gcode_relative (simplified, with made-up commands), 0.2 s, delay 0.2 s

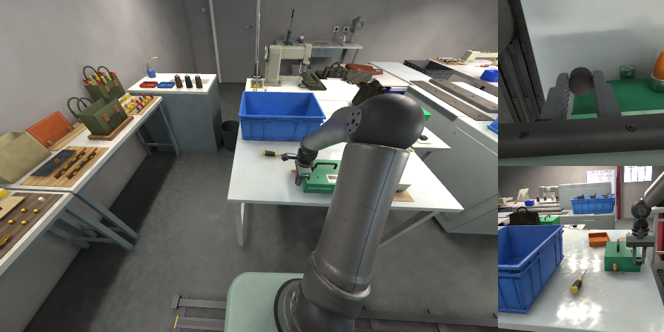R 519 -72 79, 0 0 -100, 100 -2 0, 25. Base. Camera 13 152 704, 69 2 -72, 2 -100 0

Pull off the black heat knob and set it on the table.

G91 G1 X-1.4 Y4.9 Z-19.8 A0.0 B0.0 C0.0 S0.3
